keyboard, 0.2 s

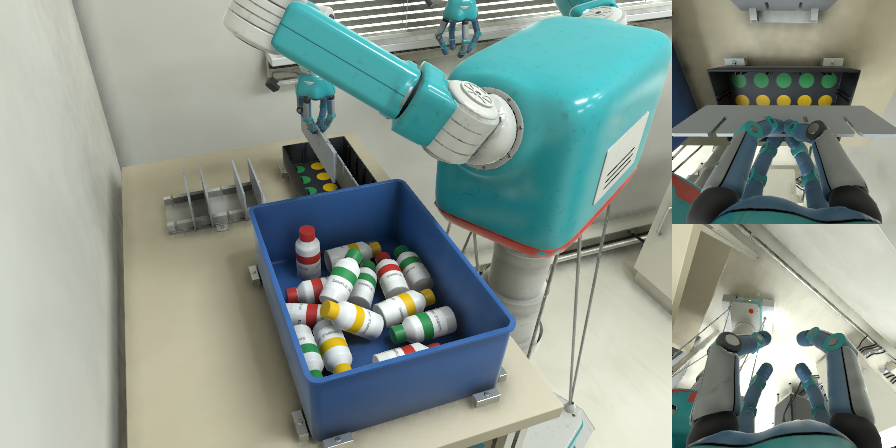R 299 473 1352, 3 100 0, 99 -2 16, 42, tips 0 -28 123, 27 0 123, 0 28 123, -28 0 123. L -46 531 1047, 0 100 -1, -89 0 45, 3, tips 0 7 123, 7 0 123, 0 -9 123, -9 0 123. Base. Camera 693, -1 60 80, 100 1 0

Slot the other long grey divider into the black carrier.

R> x1 L> a1 f15 x3
